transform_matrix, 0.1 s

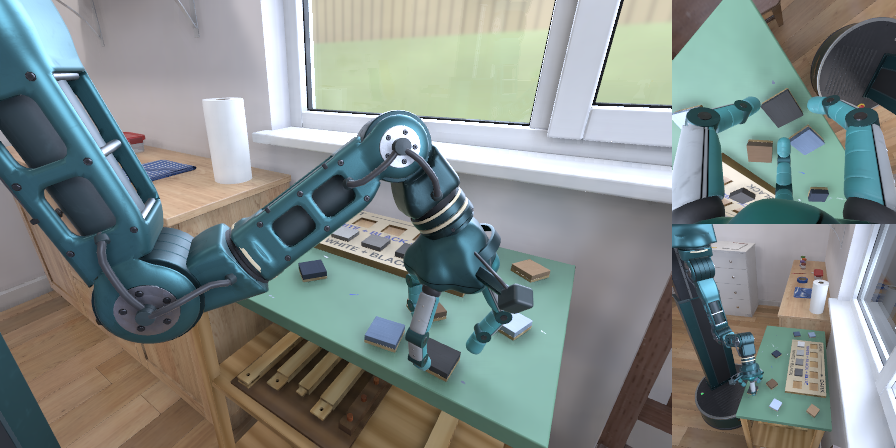R 466 -18 802, 0 0 -100, -92 39 0, 64, tips 0 -40 153, 35 20 152, -34 20 152. Base. Camera 275 -314 1107, 19 89 -41, 98 -22 -1
matrix: -0.391 -0.920 -0.003 0.466 -0.920 0.391 -0.005 -0.018 0.006 0.001 -1.000 0.802; gripper: 0.064; thumb: 0.000 -0.040 0.153; index: 0.035 0.020 0.152; middle: -0.034 0.020 0.152
base: 0.000 0.000 0.000

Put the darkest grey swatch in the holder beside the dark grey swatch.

matrix: -0.375 -0.927 -0.003 0.467 -0.927 0.375 -0.005 -0.018 0.006 0.001 -1.000 0.796
